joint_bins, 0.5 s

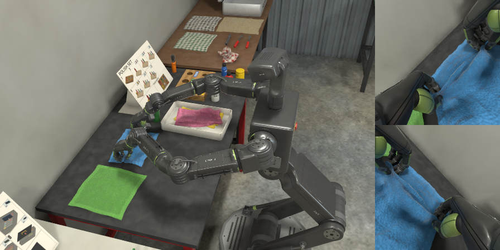R joints 88 9 -98 46 -103 47 -153, 706 -49 15, 3 0 -100, 96 29 3, 3, tips 17 43 122, 23 60 125, 4 62 125, -13 56 122, -27 58 109. L joints 78 23 -76 61 56 -57 31, 695 142 14, 5 0 -100, -98 17 -5, 6, tips 16 -43 121, 21 -62 125, 4 -65 125, -13 -60 122, -28 -62 109. Torso joints 341. Base. Camera -70 1254 1206, 28 -74 -61, -95 -31 -6

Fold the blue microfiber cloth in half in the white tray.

130 128 128 129 128 130 129 0 128 128 128 128 128 128 128 128 128 128 128 128 128 128 128 129 128 129 129 129 126 128 0 128 126 127 128 130 127 128 129 128 128 129 128 128 128 128 128 128 128 128
